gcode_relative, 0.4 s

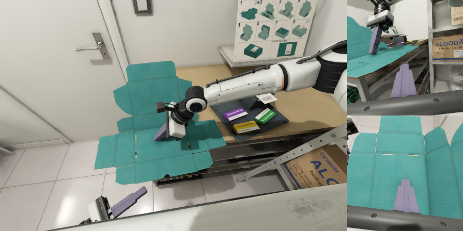R 415 19 859, 5 50 -86, 100 -9 1, 0. L 233 87 816, 46 -89 0, -89 -46 -1, 0. Base. Head -8 52. Camera 143 -11 1352, 61 -9 -79, -14 -99 0

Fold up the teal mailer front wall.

T2 G91 G1 X1.3 Y1.3 Z0.3 A0.0 B0.0 C0.0 S0.3
